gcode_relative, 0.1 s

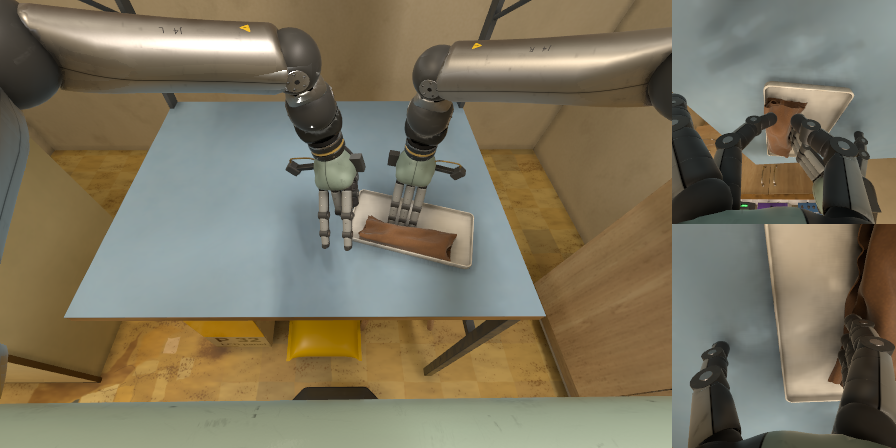R 583 -173 23, 0 -2 -100, -95 30 -1, 126, tips 0 -75 145, 23 74 146, 0 74 146, -23 74 146. L 515 -37 82, -9 -30 -95, 96 -29 0, 15, tips 0 17 145, 23 -102 130, 0 -16 147, -23 -103 129. Base. Camera 128 -1 576, 57 -1 -82, -1 -100 0

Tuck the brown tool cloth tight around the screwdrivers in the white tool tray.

T2 G91 G1 X0.0 Y0.0 Z0.0 A0.0 B0.0 C0.0 S15.6
